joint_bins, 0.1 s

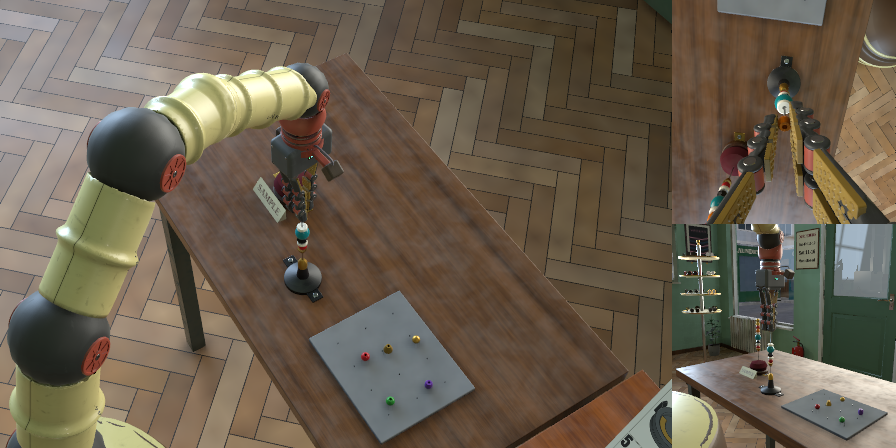R joints -5 19 23 85 0 54 -72, 642 58 235, -1 0 -100, -97 23 1, 12. Torso joints 264. Camera -192 -575 1602, 49 33 -81, 58 -82 2

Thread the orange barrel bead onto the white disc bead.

128 130 130 128 128 124 128 1 128
